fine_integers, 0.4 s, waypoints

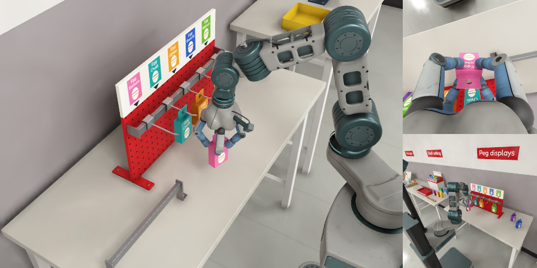R 528 28 183, 8 -3 -100, 87 49 6, 41, tips 0 -30 156, 29 0 157, 0 31 157, -30 0 156. Base. Camera 95 866 1073, 37 -64 -67, -87 -50 0
52819,2786,18265,15520,26363,267,4132,0,-2961,15642,2855,0,15703,0,3071,15653,-3011,0,15637,0,0,0

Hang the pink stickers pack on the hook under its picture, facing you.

58325,9717,20789,12096,28021,602,2677,0,-2468,15475,1678,0,15269,0,1947,15239,-1998,0,15271,1,0,0
